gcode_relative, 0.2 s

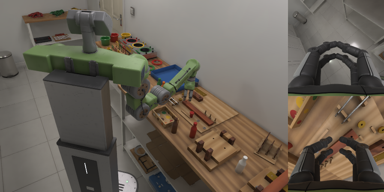R 457 -483 104, -5 -2 -100, 100 2 -5, 17, tips 19 -16 147, 18 16 146, -18 16 146, -18 -16 146. L 460 419 184, 62 35 -70, 12 -93 -35, 0, tips 18 8 141, 18 -3 143, -18 -5 141, -18 5 141. Base. Camera -744 -408 961, 79 16 -59, 22 -97 4

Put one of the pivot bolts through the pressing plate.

T1 G91 G1 X13.1 Y34.1 Z-5.9 A0.0 B-1.2 C-13.9 S17.2
T2 G91 G1 X0.0 Y0.4 Z-0.1 A0.0 B0.0 C0.0 S3.8
T2 M100 (thumb) 0.0 8.8 3.4
T2 M100 (index) 0.0 -13.8 7.0
T2 M100 (middle) 0.0 -12.9 6.7
T2 M100 (ring) 0.0 12.4 6.5
